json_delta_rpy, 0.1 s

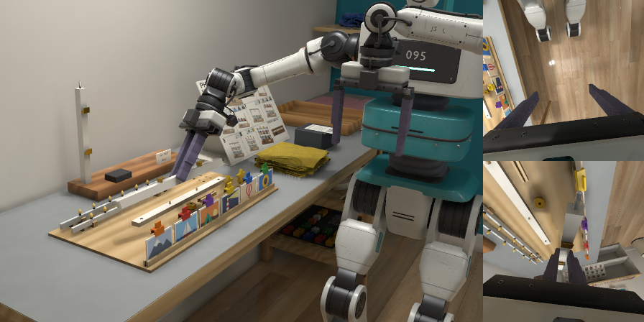R 552 -422 133, 61 -4 -79, 35 91 22, 19. L 440 -5 262, 0 0 -100, 0 100 0, 128. Base. Camera 1504 334 574, -81 -49 -31, -53 85 3

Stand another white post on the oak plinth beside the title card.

{"right": {"position": {"x": -10.5, "y": -9.0, "z": 7.3}, "rotation": {"roll": 3.7, "pitch": 2.5, "yaw": -5.8}, "grip": 0.00}}
